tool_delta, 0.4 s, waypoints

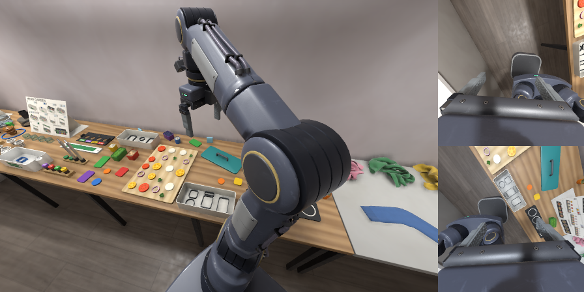R -44 245 379, 0 100 0, 64 0 77, 110. L -452 289 -60, 0 100 0, 64 0 77, 110. Base. Head -50 42. Camera 1538, 0 66 75, 100 0 0

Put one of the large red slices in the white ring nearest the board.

R499500500500500500500 L499500500 B604522514
